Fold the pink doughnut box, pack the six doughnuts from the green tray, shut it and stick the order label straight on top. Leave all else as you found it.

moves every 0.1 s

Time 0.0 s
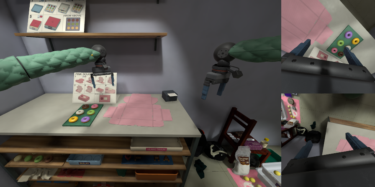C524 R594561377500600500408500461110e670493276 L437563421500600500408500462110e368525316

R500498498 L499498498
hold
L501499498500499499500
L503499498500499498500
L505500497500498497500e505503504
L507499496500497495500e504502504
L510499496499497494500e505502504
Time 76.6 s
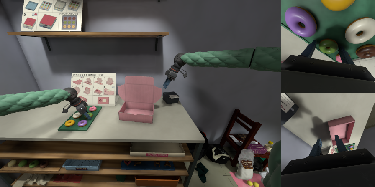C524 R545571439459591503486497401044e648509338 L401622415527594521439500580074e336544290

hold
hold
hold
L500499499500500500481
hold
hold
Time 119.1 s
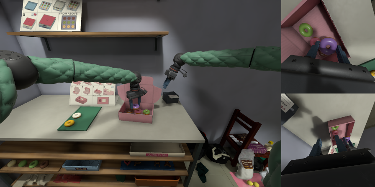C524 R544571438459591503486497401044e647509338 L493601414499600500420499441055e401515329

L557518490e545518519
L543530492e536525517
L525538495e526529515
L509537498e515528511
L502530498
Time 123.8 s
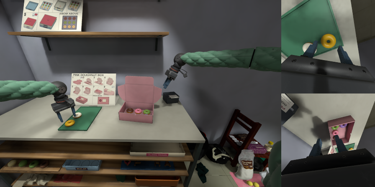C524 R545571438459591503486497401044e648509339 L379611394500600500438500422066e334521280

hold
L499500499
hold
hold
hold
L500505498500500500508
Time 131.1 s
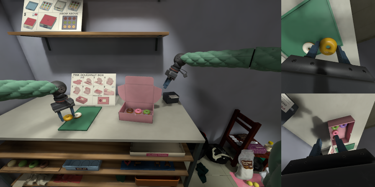C524 R545571438459591503486497401044e648509339 L379609394500600500438500422055e334519279

hold
hold
L499499499
L502498499
L513497503500501500500
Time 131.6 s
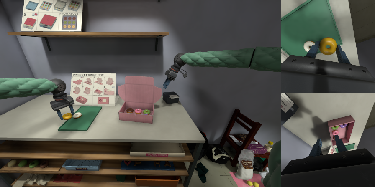C524 R545571438459591503486497401044e648509338 L379607394500600500438500422055e334519279

L526496508500503500500
L539495514500504500500e522500530
L549495517500505500500e528499536
L556493520501505500500e533498539
L561493521501504500500e537501542
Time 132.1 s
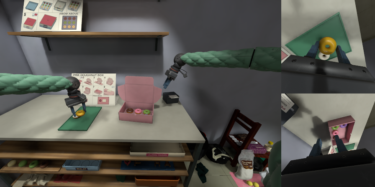C524 R545571438459591503486497401044e648509338 L399606402500600500432500426055e345517291

L562492522500504499500e540503543
L564493522500504499500e542504542
L564493522501504500500e545505542
L564492521501504500500e547505540
L563492519500505500500e548507538
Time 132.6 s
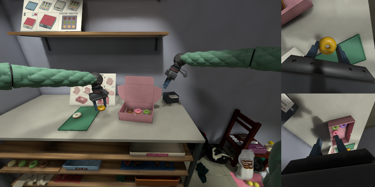C524 R545571438459591503486497401044e648509338 L432603413500600500427500431055e364516309

L565493516500505500500e549508536
L566495511501504500500e548508533
L565497505501504499500e546506528
L567498498501504499500e546506526
L566500493500504500500e545507523
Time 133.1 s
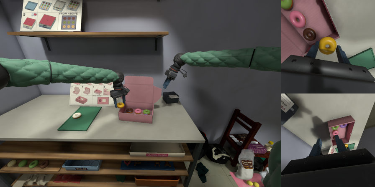C524 R545571438459591503486497401044e648509338 L466601418500600500422500437055e386515323

L563507490500504500500e544512523
L559517490500503500500e542517522
L543530492e533523519
L526538495e523528516
L510538497e515528513
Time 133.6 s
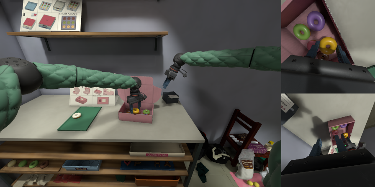C524 R544571438459591503486497401044e647509338 L491613415499600500420499440055e402521331

L502530498e509523509
L500520498
L500512498
L500504499
hold
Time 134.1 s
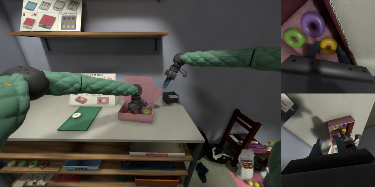C524 R544571438459591503486497401044e647509338 L492623415500600500420500440055e403526333

hold
hold
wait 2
L499497499
hold
hold
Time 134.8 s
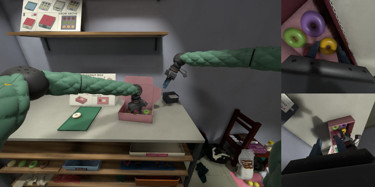C524 R544571438459591503486497401044e647509338 L492623415500600500420500440055e403526333

hold
L500498499500501500511
hold
hold
L499499498
L499497498
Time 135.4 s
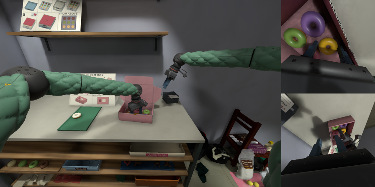C524 R544571438459591503486497401044e647509338 L492623415500600500419500441066e403527333

L499487498
L499474499
L495461500e501487496
L488455500e497484494
L470458503500499500500e486487491
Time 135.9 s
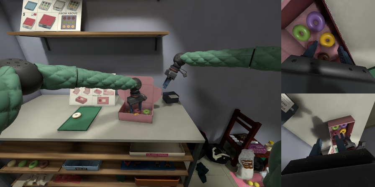C524 R544571438459591503486497401044e647509338 L490610415500600500419500441066e401519330

L452465506500497500500e475494489
L440480508500496500500e470500488
L436490508500494500500e470504488
L435497506500494500500e470507488
L434498504500493500500e470509488
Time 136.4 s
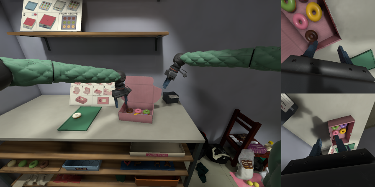C524 R544571438459591503486497401044e647509338 L462601419500600500424500435066e384515322

L433497501500493500500e469508486
L433497499500494500500e470509486
L433498497500494500500e471509485
L434500495500493500500e472509484
L433499494500493501500e473510484
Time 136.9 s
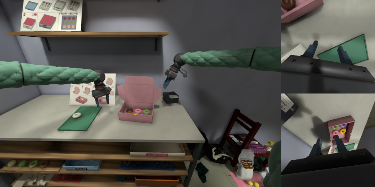C524 R545571438459591503486497401044e648509338 L428600419501600500432500426066e365516311

L434498494500494501500e475509484
L435498494500494500500e477510485
L434499494500493500500e478510484
L435502494500493500500e481512487
L439505494500494500500e484513490
